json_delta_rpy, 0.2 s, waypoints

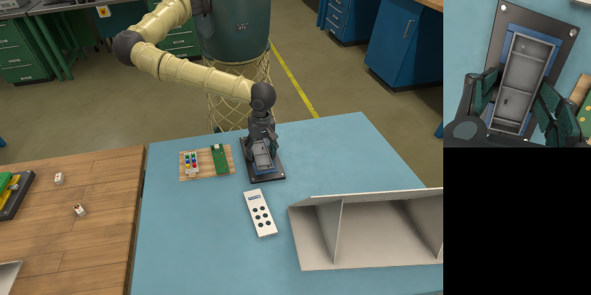R 805 -63 34, 0 -1 -100, -3 -100 1, 72. Base. Camera 1464 -233 713, -72 4 -69, 14 99 -10

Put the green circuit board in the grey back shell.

{"arm": {"position": {"x": -3.0, "y": -5.3, "z": 17.7}, "rotation": {"roll": 0.2, "pitch": 0.1, "yaw": 0.0}}, "base": {"forward": -0.4, "left": 0.0, "turn_left": 0.0}}
